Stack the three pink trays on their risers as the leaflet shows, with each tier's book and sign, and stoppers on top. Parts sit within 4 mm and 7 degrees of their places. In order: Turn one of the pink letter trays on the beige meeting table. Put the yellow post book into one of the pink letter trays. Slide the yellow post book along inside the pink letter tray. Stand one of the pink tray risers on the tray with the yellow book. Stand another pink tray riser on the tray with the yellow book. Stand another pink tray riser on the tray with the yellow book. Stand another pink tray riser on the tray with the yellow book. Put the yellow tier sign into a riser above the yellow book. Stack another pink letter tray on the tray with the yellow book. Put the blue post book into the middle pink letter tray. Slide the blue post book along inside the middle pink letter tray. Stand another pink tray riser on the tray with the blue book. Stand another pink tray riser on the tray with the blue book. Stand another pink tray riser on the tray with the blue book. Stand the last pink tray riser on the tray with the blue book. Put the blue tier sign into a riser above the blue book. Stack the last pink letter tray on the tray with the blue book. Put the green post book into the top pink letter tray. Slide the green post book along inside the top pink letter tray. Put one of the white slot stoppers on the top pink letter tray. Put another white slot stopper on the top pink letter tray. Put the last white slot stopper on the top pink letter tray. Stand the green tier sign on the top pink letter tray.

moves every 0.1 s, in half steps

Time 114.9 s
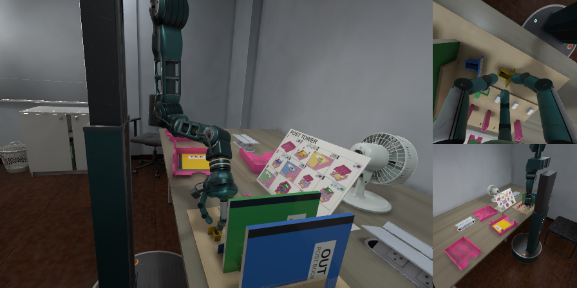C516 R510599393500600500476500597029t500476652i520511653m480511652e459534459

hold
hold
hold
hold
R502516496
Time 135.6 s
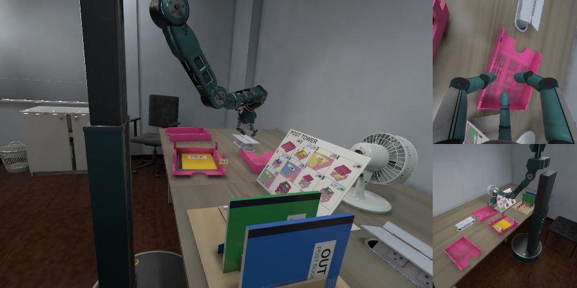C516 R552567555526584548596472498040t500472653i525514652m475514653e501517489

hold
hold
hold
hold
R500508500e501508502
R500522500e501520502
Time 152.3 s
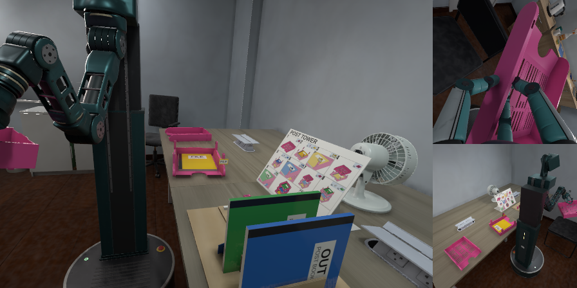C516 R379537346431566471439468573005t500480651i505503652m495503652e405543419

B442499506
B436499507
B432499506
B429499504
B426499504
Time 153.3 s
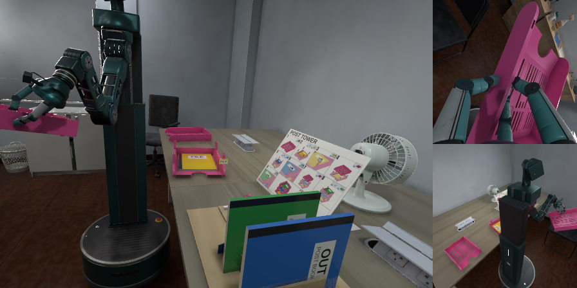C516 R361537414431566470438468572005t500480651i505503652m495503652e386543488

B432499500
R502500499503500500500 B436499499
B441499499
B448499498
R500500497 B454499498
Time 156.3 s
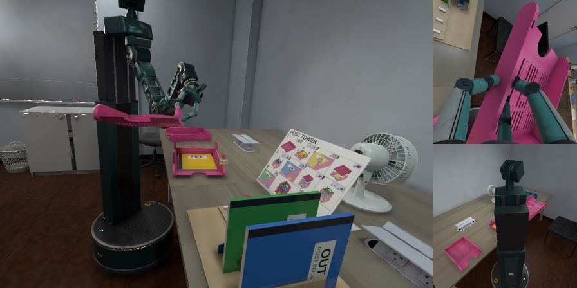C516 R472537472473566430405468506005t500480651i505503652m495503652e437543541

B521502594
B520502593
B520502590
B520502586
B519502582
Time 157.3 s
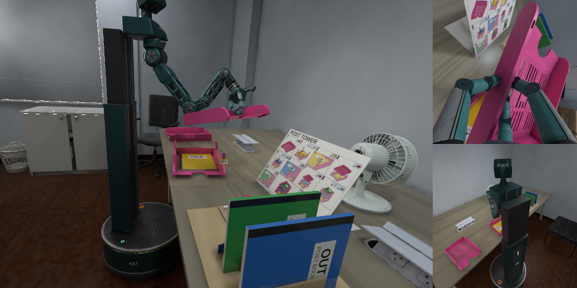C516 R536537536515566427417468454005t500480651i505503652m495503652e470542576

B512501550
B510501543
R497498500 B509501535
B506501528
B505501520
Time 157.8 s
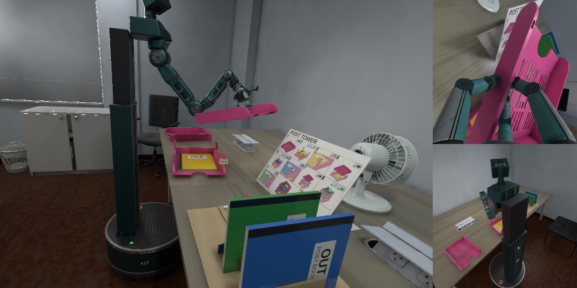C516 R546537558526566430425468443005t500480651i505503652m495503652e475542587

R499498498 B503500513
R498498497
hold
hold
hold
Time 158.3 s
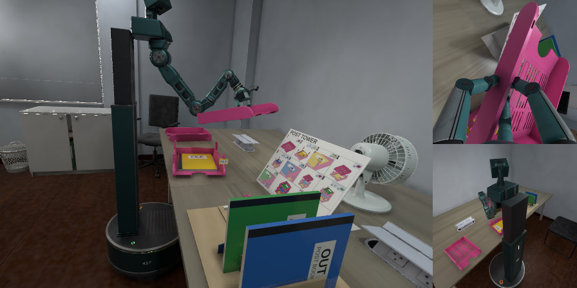C516 R547537561527566430426468441005t500480651i505503652m495503652e475543589

hold
hold
R488508497500506503500
R474520492502514503500
R459534485505524506500
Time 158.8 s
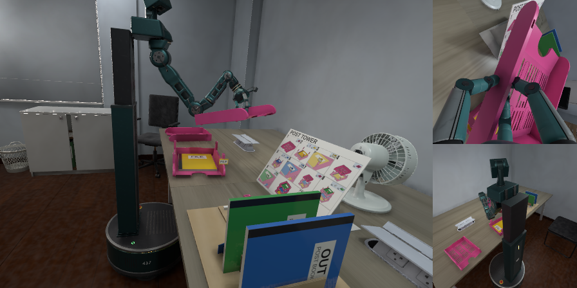C516 R544540560522568430423468445005t500480651i505503652m495503652e474544589

R448544481508532507500
R439554478510538510500
R432560476510542510500
R429562475510542510500
R429562475512542509500
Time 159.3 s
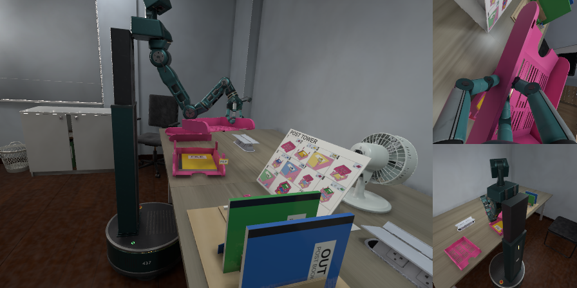C516 R527555554493575434410467471005t500480651i505503652m495503652e466549587

R432560476512540509500
R435556476512538509500
R444550479510534507500
R455546483508526507500
R471542491504516505500
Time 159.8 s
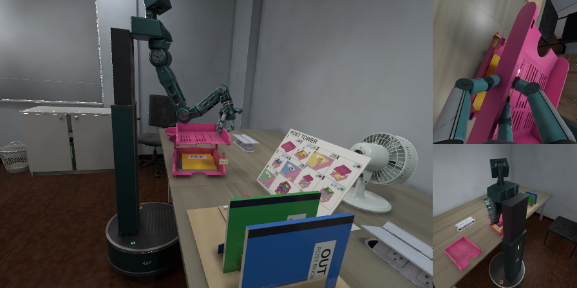C516 R512568549472580447407464494005t500480651i505503652m495503652e458553584

R484542495502510503500
R493536498
R497528500
R501514502
R501504502
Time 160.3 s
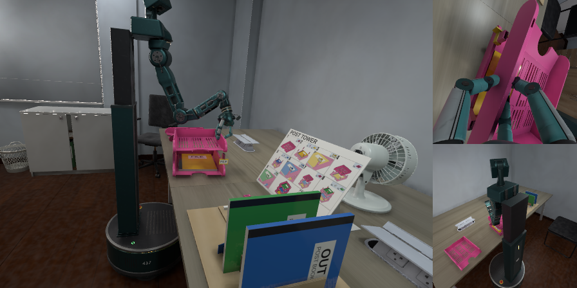C516 R511576548470580448407464497005t500480651i505503652m495503652e454555584

hold
hold
hold
R500500500501498504500
R501504502500498507500
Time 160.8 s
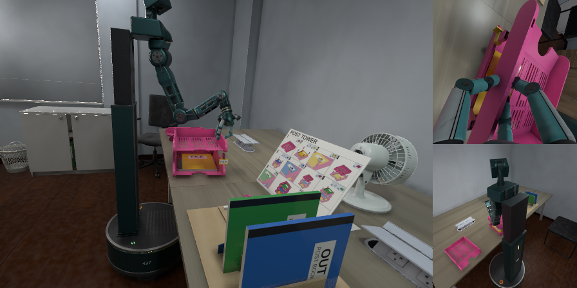C516 R511576548470580448407463496005t500480651i505503652m495503652e454555584

R502506503500500507500
R502508503
R501508502
R500510500
R497508500
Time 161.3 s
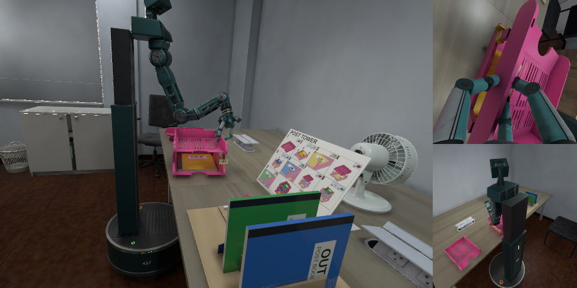C516 R511578549468580448408461496005t500480651i505503652m495503652e454555584

R497510500
R500510500
R501510502
R500506500
hold
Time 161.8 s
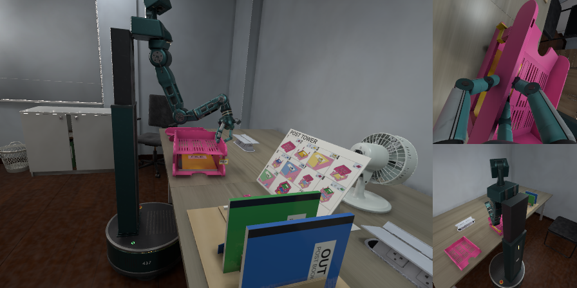C516 R511581549468580448408461496005t500480651i505503652m495503652e453555584

R500500500
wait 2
Rt500490500i502501498m500500497
Rt500486499i507504500m493504500
R500502500500500500500t500487499i508504500m492504500
Rt500491500i508504501m491505501
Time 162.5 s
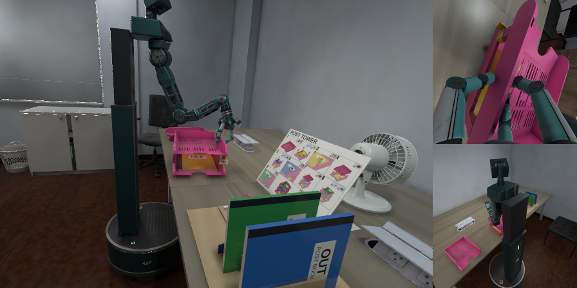C516 R511581549468580448408461496020t500468650i510506651m490506651e453555584

Rt500502501i507504501
Rt500506502i504502501
Rt500507502i501501501
hold
hold
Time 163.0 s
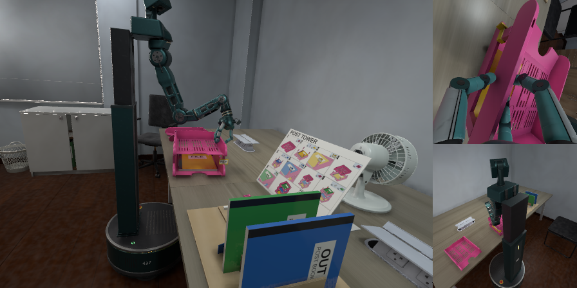C516 R511581549468580448408461496026t500473652i516509653m484509652e453555584

hold
hold
R498480511t500499500i509505500m491505500
R497462522t500496500i511506500m489506500
R495446531
R496442535500496500500
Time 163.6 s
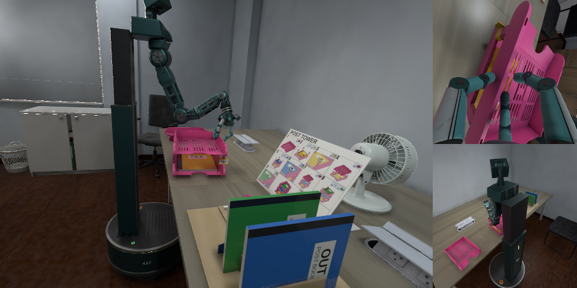C516 R510575552469580448408461496041t500470652i525514653m475514652e455555585

R509442538500484497500
R526450538500468493500
R553464541498440487500
R577476543496416481500
R589482543498402477500
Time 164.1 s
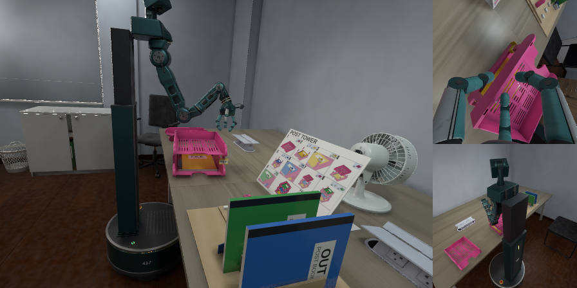C516 R521563562498580440414469460045t500469652i526515653m474515652e456554588

R594484542499396476500
R594486540502394476500
R593490541504394475500
R590490540507396472500
R587492540510396470500
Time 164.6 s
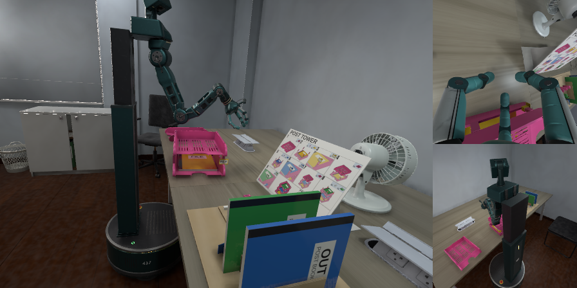C516 R546560574560574470475482405045t500469652i526515653m474515652e455554582

R583494538512396469500
R579496536512398469500
R570498530513410470500
R559498526512424473500
R542498519510444480500
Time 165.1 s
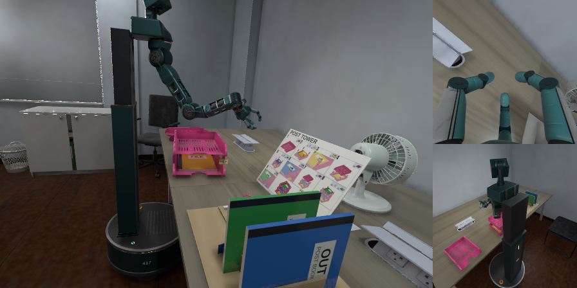C516 R565558585576555536550488414045t500469652i526515653m473515652e471544570

R526498515506462485500
R510498507504480492500
R502500503
R500500500
hold
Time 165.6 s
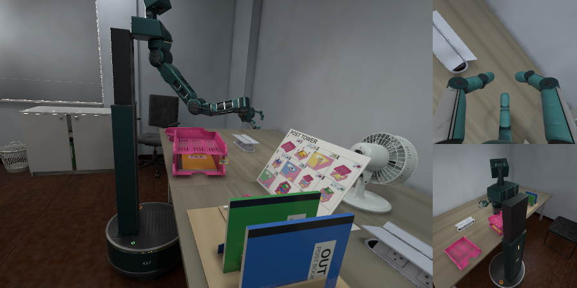C516 R569558587571548551564487424045t500469652i526515653m473515652e477537567

hold
B497500502
B491500504
B484500506
B477500508
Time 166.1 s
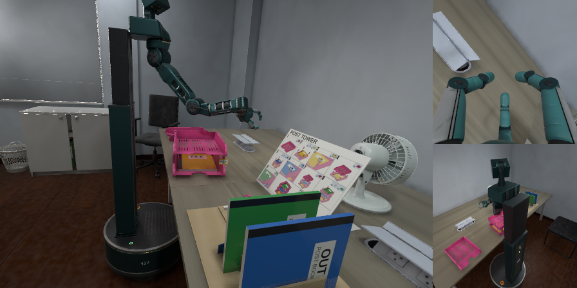C516 R565558588571548552564487425045t500469652i526515653m473515652e475537567

B471500510
B465500512
B459499515
B452499518
B447499519
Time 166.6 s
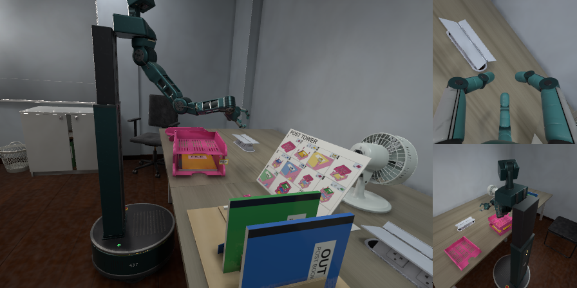C516 R545558592568548555568487428045t500469652i526515653m473515652e457537565

B442499519
B438499522
B434499523
B431499525
B428498526
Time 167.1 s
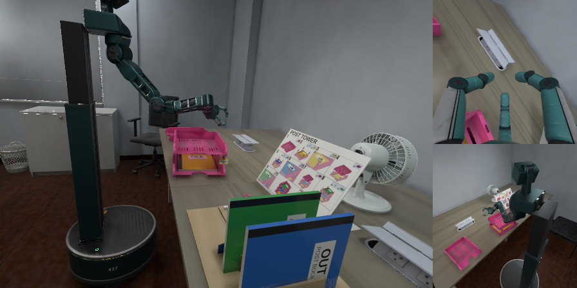C516 R512558593563548561574487434045t500469652i526515653m473515652e427537561

R498498501 B426498527
B423498527
B422498527
B422498528
B423498527
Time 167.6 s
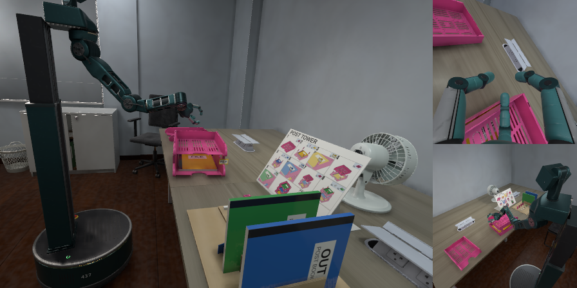C516 R472558593557548567580487441045t500469652i526515653m473515652e392537552

B423498527
B424498527
B425498526
B428498525
B431498524
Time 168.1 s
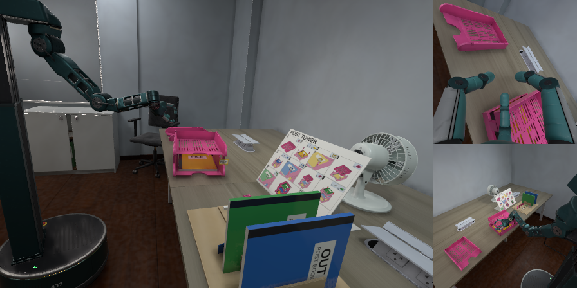C516 R434558589550548572585486449045t500469652i526515653m473515652e358537540

B435499522
R503502500 B439499520
B444499520
B449499520
R503502500 B454499516
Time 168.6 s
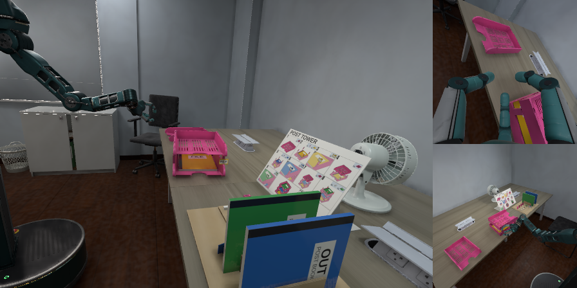C516 R405558583545548575589487455045t500469652i526515653m473515652e332537529

R503502500 B459499514
B465499512
B471499509
B478500506
B486500504
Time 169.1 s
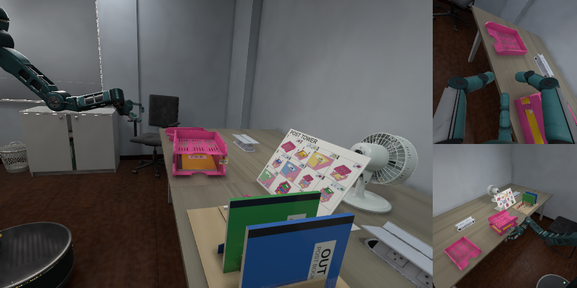C516 R390557578543548577590486459045t500469652i526515653m473515652e318537521

B492500503
B498500501
B500500494
B501500485
B500500474
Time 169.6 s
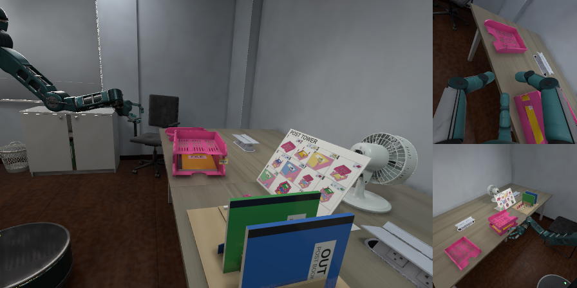C516 R392558575544548576589487456045t500469652i526515653m473515652e317537519

R499498496 B500500464
B500500455
B500500448
R502500499 B500500441
B500500435
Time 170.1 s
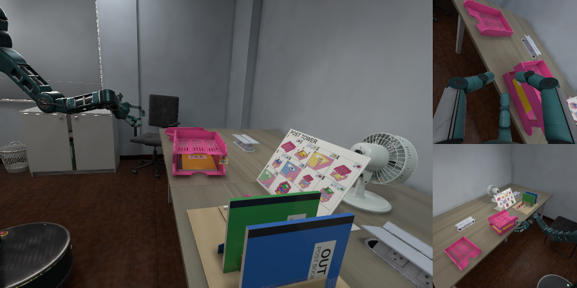C516 R402558546557548567580487441045t500469652i526515653m473515652e319537506

B500500428
B500500423
R500500497 B500500419
B500500416
B500500414
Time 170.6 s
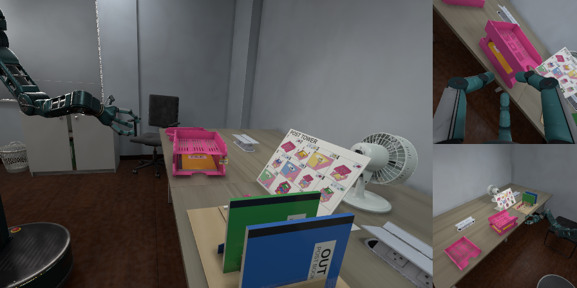C516 R409558499573548548561487422045t500469652i526515653m473515652e317537485

B500500412
B500500412
B499499413
B499499414
B500499417
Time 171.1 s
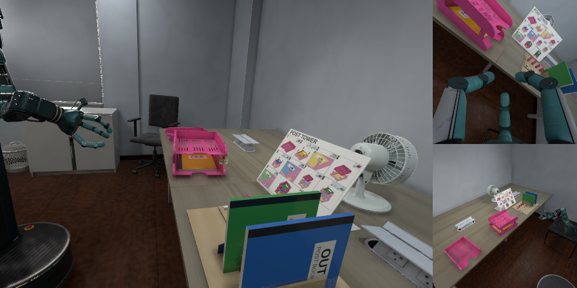C516 R400558448584548524534487407045t500469652i526515653m473515652e308537463

B500499421
B500499427
R501500502 B500499432
B500499438
B500499446
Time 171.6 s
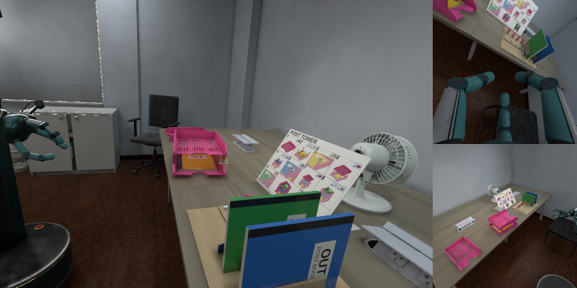C516 R383558411588548502510487401045t500469652i526515653m473515652e297537447

R500500503 B500499454
B500499462
R502500503 B499499470
B499499479
B499499489
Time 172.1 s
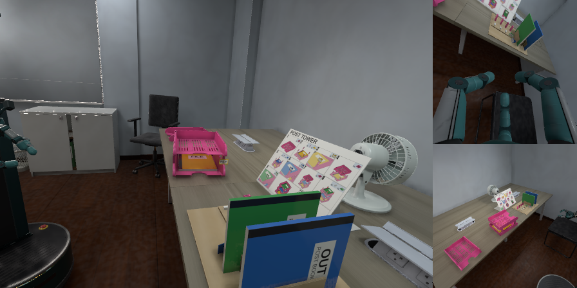C516 R372558397587548493499487401045t500469652i526515653m473515652e289537441

R501500502 B502499496
B507499500
B514499501
B522500504
B530500506
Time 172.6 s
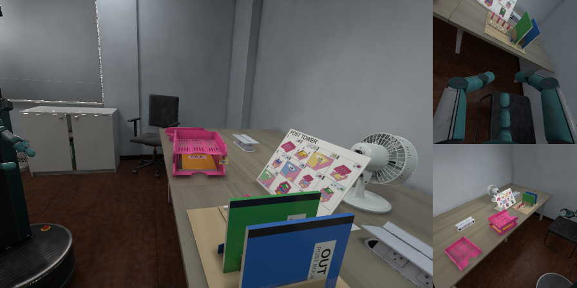C516 R376557392587548491497487401045t500469652i526515653m473515652e293537437

B538500507
B545500506
B551500507
B557501507
B562501506
